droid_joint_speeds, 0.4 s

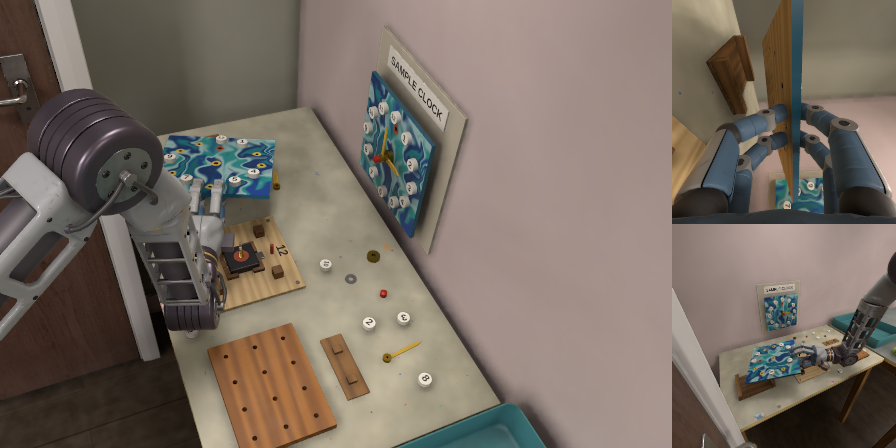R joints -24 53 120 -44 -87 5, 802 413 913, 38 93 4, 0 -4 100, 0, tips 18 -2 141, 18 14 146, -18 14 146, -18 -2 142. Torso joints 371. Base. Camera 629 -412 1723, 32 60 -73, 91 -40 7

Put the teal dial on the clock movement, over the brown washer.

[-0.37, 0.04, 0.42, 1.19, -0.49, -0.22, 1.00, 0.000, -0.003, 0.003, 0.000, 0.000, -0.002, 0.000, 0.000, -0.003, 0.000, 0.000, 0.003, 0.000, 0.000, 0.000, 0.000]
